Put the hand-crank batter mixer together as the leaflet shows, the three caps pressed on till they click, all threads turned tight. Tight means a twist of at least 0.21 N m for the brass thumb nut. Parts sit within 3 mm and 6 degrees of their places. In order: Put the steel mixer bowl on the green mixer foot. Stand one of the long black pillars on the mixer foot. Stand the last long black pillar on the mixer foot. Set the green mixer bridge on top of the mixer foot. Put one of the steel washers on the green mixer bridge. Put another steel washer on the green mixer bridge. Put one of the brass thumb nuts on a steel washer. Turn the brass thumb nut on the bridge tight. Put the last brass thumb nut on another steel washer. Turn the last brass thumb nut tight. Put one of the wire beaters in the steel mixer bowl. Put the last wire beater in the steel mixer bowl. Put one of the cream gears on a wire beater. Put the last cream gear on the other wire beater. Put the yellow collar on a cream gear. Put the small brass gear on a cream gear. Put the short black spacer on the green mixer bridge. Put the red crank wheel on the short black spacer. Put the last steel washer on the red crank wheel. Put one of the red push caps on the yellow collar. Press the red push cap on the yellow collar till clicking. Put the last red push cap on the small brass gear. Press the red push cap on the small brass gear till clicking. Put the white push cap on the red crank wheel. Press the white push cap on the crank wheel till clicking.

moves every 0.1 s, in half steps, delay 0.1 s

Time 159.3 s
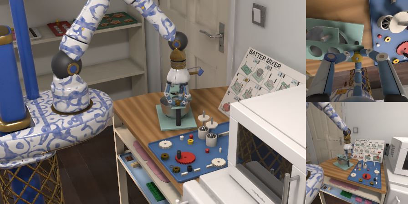C527 R515707657500600500466500406022t500483646i516508646m483514646e456589666

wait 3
Rt501519490i469497483m519474483
R498496500
hold
Rt501520489i475490484m519474482
Ri479486486m519474483
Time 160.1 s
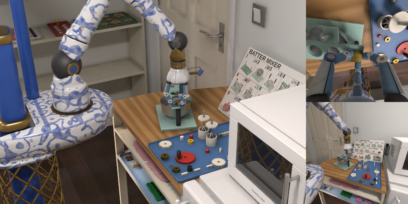C527 R515707657500600500466500406023t500482646i509516645m483513646e456589666

hold
R500496502t500516492i484489490m518483487
Rt500506498i494497497m505493497
Rt500499500i500501500m499500500
Ri500501500m498500500
Rt500498500i500501500m498500500
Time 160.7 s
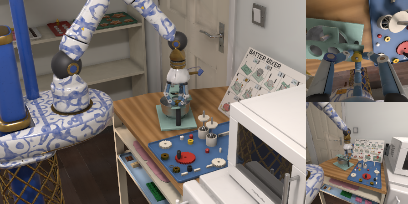C527 R515707657500600500466500406025t500481647i511516646m482514646e455589666

Rt500498499i501501499m498500499
Rt500494500i506502500m496501500
Ri509500500m494501500
Ri509497501m495500501
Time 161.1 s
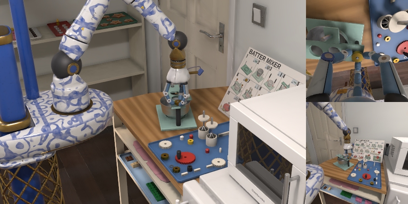C527 R515706657500600500465500406033t500476646i515518646m478515646e455589666

Ri506496501m498499501
Rm501498500
Ri501498500m502498500
hold
hold
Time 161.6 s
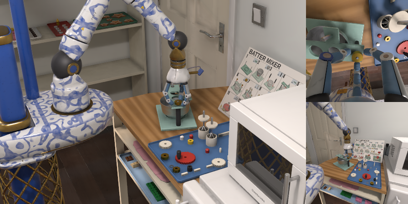C527 R515706657500600500465500406037t500474647i523514647m476514647e455589666

hold
hold
R500502500
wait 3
R500486500
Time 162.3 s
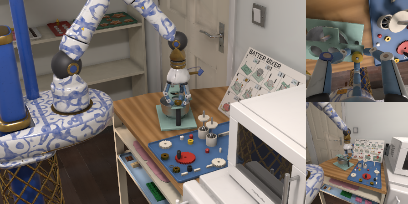C527 R515707657500600500465500406037t500474647i523514646m477513647e455589666

R500470498
R497454490500494500500
R494450479500486500500t500498500i502501500m499501500
R488466459500476500500
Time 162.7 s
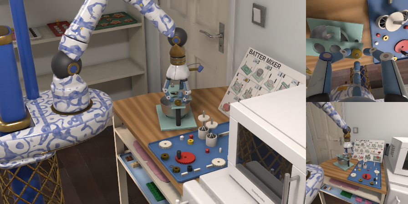C527 R515701657500600500467500406037t500474647i523513646m477513647e452587665

R484490440500468502500
R482510434500464502500
R484520438500464502500
R485522444500464500500
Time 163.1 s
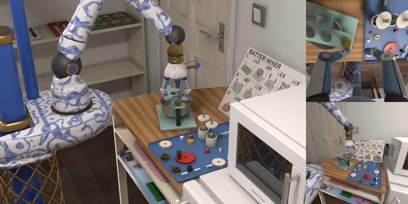C527 R512698646500600500487500401040t500472647i524514647m476514647e450584658

R487524449498464500500
R486524452498464500500
R486524454500464502500
R486524452500464500500
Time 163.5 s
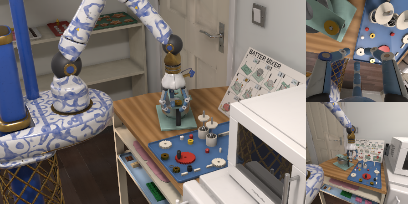C527 R509703635500600500513500401040t500472647i524514647m476514647e453584652

R486524452500464500500
R486524454500464500500
R486524454500464500500
R486524452500464500500
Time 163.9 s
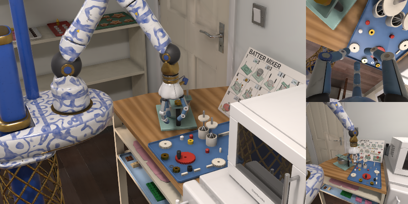C527 R506708625500600500539500408040t500472647i524514647m476514647e456585646

R487526451500464500500
R485528448500464502500
R485528444500464502500
R485528444500466500500
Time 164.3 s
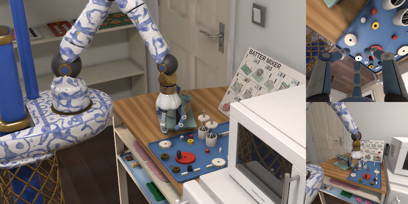C527 R504714615500600500561500421040t500472647i524514647m476514647e460587638

R485528446500470500500
R486528452500476500500
R490528461500482500500
R492526479500490500500
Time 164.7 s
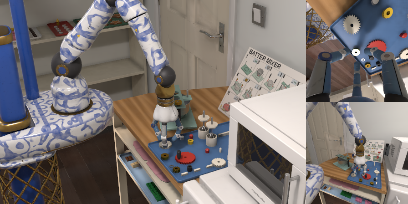C527 R501720604500600500577501436040t500472647i524514647m476514647e463590629

R497518492
R500510500498498498500
hold
R500500500500500500500
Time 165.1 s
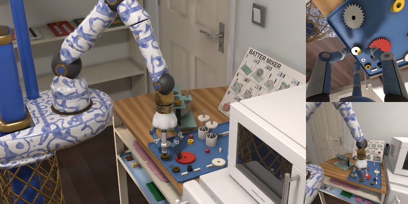C527 R500724601500600500580500440040t500472647i524514647m476514647e465592626

hold
hold
hold
R500508500
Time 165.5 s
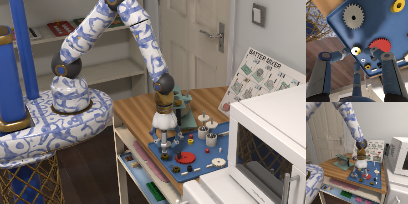C527 R500724601500600500580500440040t500472647i524514647m476514647e465592626

R502516502
R502524502
R500526502
R500526500
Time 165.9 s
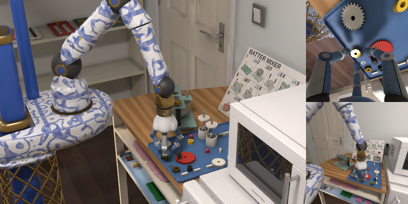C527 R500728601500600500580500440040t500472647i524514647m476514647e467594625

R500520500
R500514500
R500510500
hold
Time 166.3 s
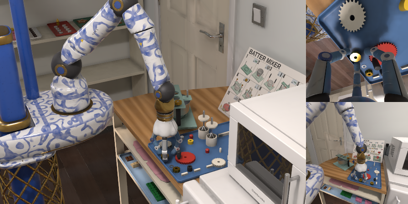C527 R500732601500600500580500440040t500472647i524514647m476514647e469597623

hold
Rt500503500i498498500m503498500
Rt500505500i496497500m504497500
Rt500505500m504497500
Rt500505500i496498500m505497500
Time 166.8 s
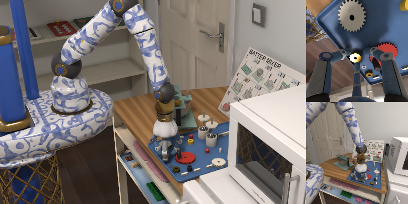C527 R500732601500600500580500440036t500475647i523513647m478513647e470597623

R500500502t500505500i496498500m505497500
Rt500501500i496498500m501500500
Ri496498500
Ri496497500m499500499
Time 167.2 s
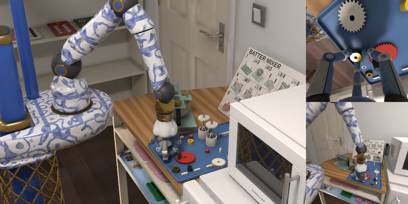C527 R500732601500600500580500440028t500479647i518511647m480512648e470597623

Ri496497500
Ri496497500
Ri497499500
Rt500505498i495498497m506496497
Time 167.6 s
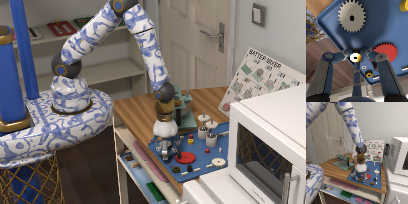C527 R500732601500600500580500440026t500478647i515508647m479512647e470597623

Rt500509497i492496495m511494496
Rt500511495i489494493m513493494
Rt500509496i490494494
Ri490494495
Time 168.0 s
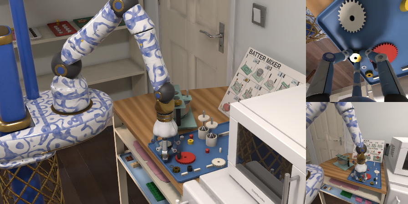C527 R500732601500600500580500440023t500480646i513508646m480512646e470597623

Rm512492495
Ri490495495
hold
R500498500
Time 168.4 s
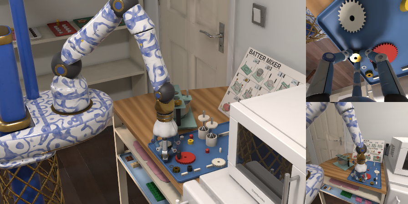C527 R500732601500600500580500440022t500480646i513507646m481512646e470597623

R500486500
R500472500
R500454500500494500500
R499440506500484500500
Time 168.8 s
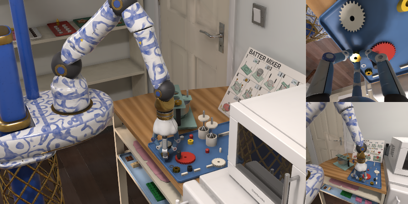C527 R500729601500600500580500440022t500480646i513507646m481512647e468596624

R502428524500464500500
R504424545500442502500t500510496i488494494m514491493
R506434561500428502500t500511495i487493492m515490492
R507450571500424502500t500512495i485492492m517490491
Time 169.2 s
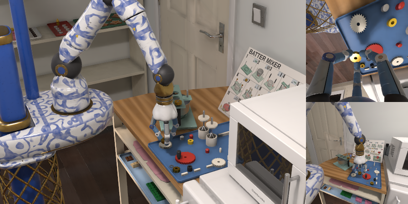C527 R501715606500600500592499462022t500480646i513507646m481512646e458587629

R507464571500424502500
R507472571500422502500
R507478569502422502500
R506480567502424500500
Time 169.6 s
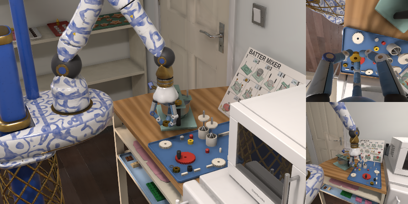C527 R502707621500600499599500516022t500480646i513507646m481512646e451582634

R506482565502424500500
R506484563500424500500
R508486561500422502500
R506486561500424502500
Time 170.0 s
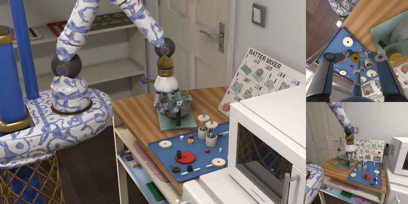C527 R503703634500600500575500566022t500480646i513507646m481512646e448580636

R504486561502424500500
R506486561502424500500
R506488559500422500500
R506488559500422502500
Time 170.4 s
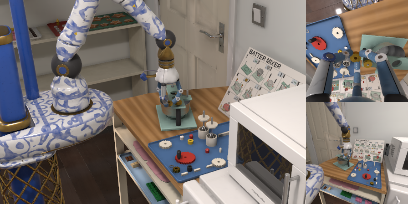C527 R504700647500600500528500596022t500480646i513507646m481512646e447580638

R504486561500424502500
R506486561502424500500
R506486561502424500500i485494492m517489491
R506486563500424500500
